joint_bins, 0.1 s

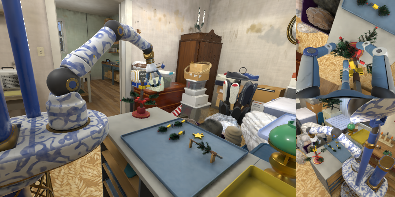R joints -22 44 2 63 -16 66 -145, 646 188 252, 21 -16 -96, -97 8 -22, 60, tips 0 -36 146, 34 19 147, -33 19 146. Torso joints 578. Base. Camera 1 -619 456, 56 77 -29, 81 -58 5

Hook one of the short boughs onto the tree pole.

128 128 128 128 128 128 128 114 128 127 128 130 128 128 128 128 128 128 128 128 128
